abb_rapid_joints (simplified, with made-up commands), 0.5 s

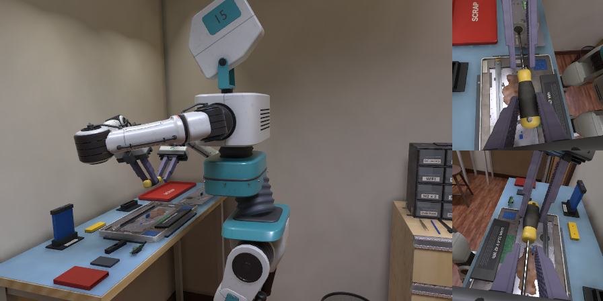R joints 21 30 -18 122 -99 89 -39, 374 -48 155, 1 78 -62, 100 -1 0, 26. L joints 79 43 -79 112 -75 72 -22, 376 38 169, -16 -50 -85, -98 1 18, 31. Torso joints 374. Base. Camera -278 1112 449, 30 -94 -14, -95 -30 -2
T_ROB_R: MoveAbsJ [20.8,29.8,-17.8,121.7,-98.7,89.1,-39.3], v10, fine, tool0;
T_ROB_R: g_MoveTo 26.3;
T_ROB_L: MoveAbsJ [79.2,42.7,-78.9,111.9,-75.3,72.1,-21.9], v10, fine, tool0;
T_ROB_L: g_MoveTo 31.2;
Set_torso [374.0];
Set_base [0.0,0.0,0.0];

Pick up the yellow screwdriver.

T_ROB_R: MoveAbsJ [20.8,29.9,-17.7,121.8,-98.6,89.1,-39.2], v10, fine, tool0;
T_ROB_R: g_MoveTo 4.4;
T_ROB_L: MoveAbsJ [79.2,42.8,-78.8,111.9,-75.2,72.1,-22.0], v10, fine, tool0;
T_ROB_L: g_MoveTo 0.0;
Set_base [-0.1,0.1,0.0];
